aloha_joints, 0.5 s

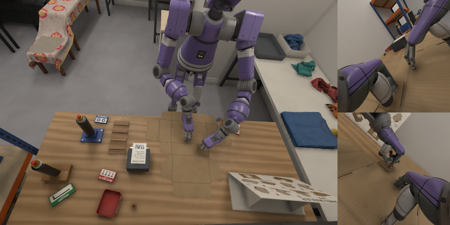R joints 31 12 -40 95 1 -63 28, 462 -17 15, 3 0 -100, 96 26 3, 96, tips 15 -12 123, 21 105 124, 4 107 125, -12 107 122. L joints 51 25 -45 65 78 -36 -48, 560 78 24, 17 -20 -97, -60 76 -26, 0, tips 21 -44 81, 17 -51 125, 6 -43 74, -10 -41 66. Torso joints 497. Base. Camera 922 -210 937, -54 5 -84, -9 99 12
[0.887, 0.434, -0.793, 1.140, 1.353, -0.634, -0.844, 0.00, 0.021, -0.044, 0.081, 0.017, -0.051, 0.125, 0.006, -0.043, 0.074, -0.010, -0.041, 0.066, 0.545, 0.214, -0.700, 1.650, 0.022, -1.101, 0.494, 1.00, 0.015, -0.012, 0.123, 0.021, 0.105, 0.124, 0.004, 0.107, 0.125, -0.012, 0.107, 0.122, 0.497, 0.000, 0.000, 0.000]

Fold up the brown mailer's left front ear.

[0.869, 0.641, -0.729, 1.439, 1.351, -0.739, -0.671, 0.00, 0.021, -0.044, 0.081, 0.017, -0.049, 0.125, 0.006, -0.043, 0.074, -0.010, -0.041, 0.066, 0.514, 0.213, -0.710, 1.622, -0.029, -1.033, 0.513, 0.92, 0.018, -0.007, 0.124, 0.021, 0.105, 0.124, 0.007, 0.102, 0.128, -0.012, 0.107, 0.122, 0.496, 0.000, 0.000, 0.000]
